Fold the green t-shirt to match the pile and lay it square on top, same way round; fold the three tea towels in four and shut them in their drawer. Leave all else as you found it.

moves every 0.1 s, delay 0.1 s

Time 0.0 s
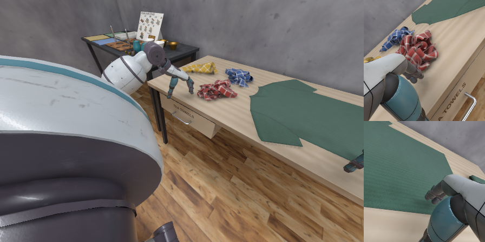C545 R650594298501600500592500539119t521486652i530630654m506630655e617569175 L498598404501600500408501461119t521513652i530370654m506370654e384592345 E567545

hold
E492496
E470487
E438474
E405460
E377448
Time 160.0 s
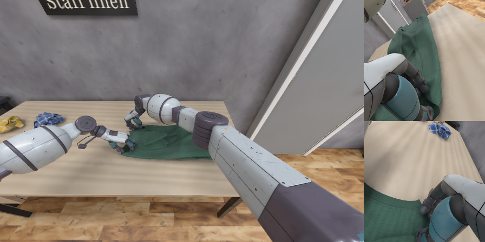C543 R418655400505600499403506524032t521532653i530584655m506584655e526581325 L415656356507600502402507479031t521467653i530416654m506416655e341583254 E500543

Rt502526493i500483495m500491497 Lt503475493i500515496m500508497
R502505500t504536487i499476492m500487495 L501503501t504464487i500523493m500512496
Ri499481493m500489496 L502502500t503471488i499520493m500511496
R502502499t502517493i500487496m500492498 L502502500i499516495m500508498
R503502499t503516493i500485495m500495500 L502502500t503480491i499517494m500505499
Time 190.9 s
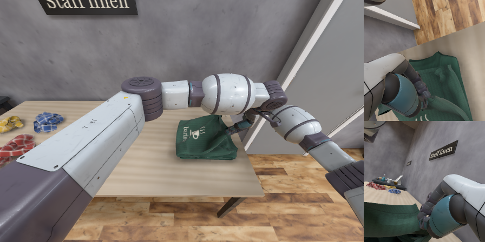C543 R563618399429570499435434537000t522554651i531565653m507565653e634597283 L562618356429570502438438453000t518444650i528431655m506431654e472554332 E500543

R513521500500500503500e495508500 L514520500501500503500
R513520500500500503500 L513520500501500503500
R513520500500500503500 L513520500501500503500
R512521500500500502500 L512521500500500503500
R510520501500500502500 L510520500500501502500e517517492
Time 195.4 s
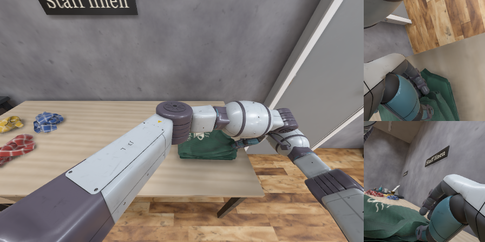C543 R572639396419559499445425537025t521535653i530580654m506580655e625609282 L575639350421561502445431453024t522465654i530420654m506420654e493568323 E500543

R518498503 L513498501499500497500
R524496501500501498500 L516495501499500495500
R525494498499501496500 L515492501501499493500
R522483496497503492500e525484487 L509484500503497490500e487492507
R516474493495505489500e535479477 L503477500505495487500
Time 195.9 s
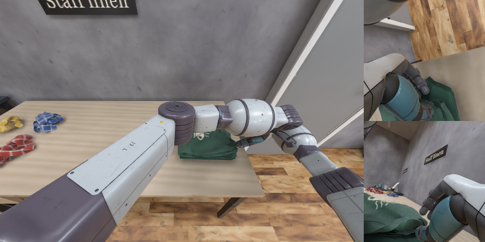C543 R584636396423564499441430540025t521535653i530580654m506580655e630604281 L582635350428569501439438451024t522464654i530420654m506419654e493567322 E500543

R512471490494507488500e537477473 L498473500506494486500
R510473489494508489500e533477473 L496475499505494486500
R511478488495508490500e531477472 L492478501505493488500
R512484486496509491500 L486483501505491490500
R512488484496510492500 L477486501505491490500
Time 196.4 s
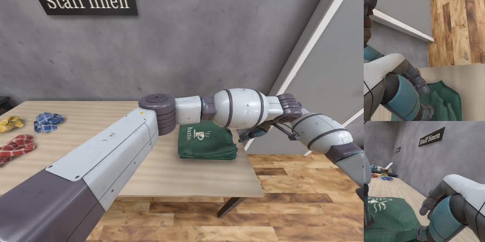C543 R591624390438578502436448556025t521535653i530580654m506580655e648592266 L580624351446584502434459437024t522464654i530420654m506419654e477564329 E500543

R512487482496510493500 L468485502505491490500
R509488479496509493500 L459486502505491490500
R508489479496509492500 L454487502505491491500e444503505
R508490478497510492500 L451489503505491491500e441503502
R508491478497510492500 L450491503505491491500e439505499
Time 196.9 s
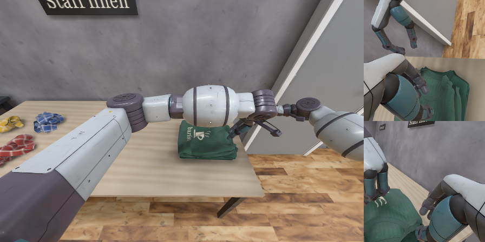C543 R597619380451587507441461571025t521535653i530580654m506580655e661577250 L559616352463593504439479423024t521464654i530420654m506419654e447567333 E500543

R507494479496509492500 L449494502504491491500e439508495
R506495481496509492500 L450495501504491491500e441508491
R505496483497509493500 L453497502504492492500e446507489
R504498483498508494500 L457499502504493493500e452507487
R505500484499506495500 L460500501502493495500e456506486
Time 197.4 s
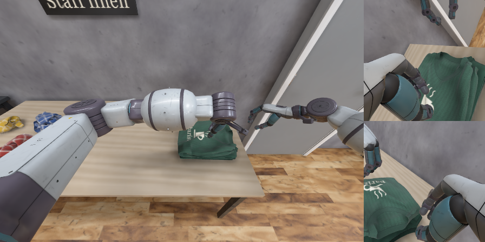C543 R601616370465593508449473582025t521535653i530580654m506580655e669561238 L534614353479598508450496414024t521464654i530420654m506419654e416571328 E500543

R505499485499505496500 L461500501501494496500e459504486
R504501486500505496500 L462501502502495497500e460503485
R503501486500505496500 L461502501502495497500e460503483
R504499486500505496500 L461500501501495496500e460501481
R504500485500504496500 L461501501501495496500e460502478
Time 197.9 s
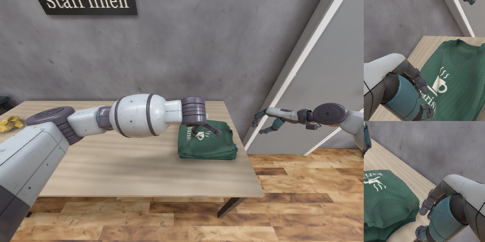C543 R603616362473596511456477587025t521535653i530580654m506580655e671551230 L513614354486599509458503409024t521464654i530420654m506419654e394572318 E500543

R503500486500504496500 L460500502502496497500e461501477
R503500487500505496500 L461501501502496497500e461500475
R502502487500505496500 L461504501501495496500e462500473
R502500488501505496500 L461501501501495496500
R502502488500505496500 L460503500501495496500
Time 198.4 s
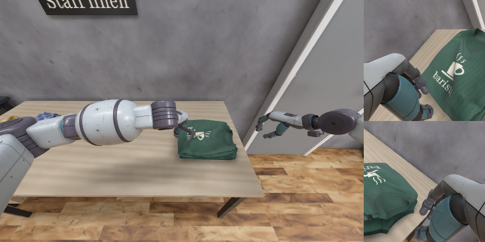C543 R605617355481597514462479590025t521535653i530580654m506580655e672542223 L492615355493599511467508406024t521464654i530420654m506419654e373573304 E500543

R501502488500505496500 L460503501502495496500
R501501488500505496500 L460503501502495496500e465495467
R500502489500505496500 L460504501502495496500e467493466
R500502489500505496500 L460505500502495496500e468493464
R499502490500505496500 L461505500502496497500
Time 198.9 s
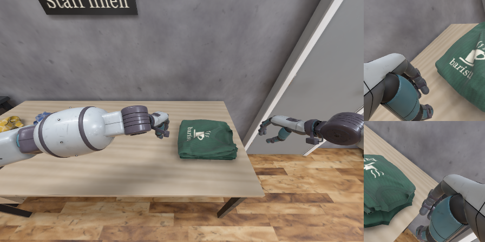C543 R606618349489598516470481593025t521535653i530580654m506580655e672536219 L471616355499599515476514404024t521464654i530420654m506419654e354570286 E500543

R499502491500504496500 L464505500501496497500
R499502493500504496500 L469505501501496497500
R499502495 L477505500501497497500
R499502497500502499500 L484503500
R499501499500501499500 L492501500500499500500
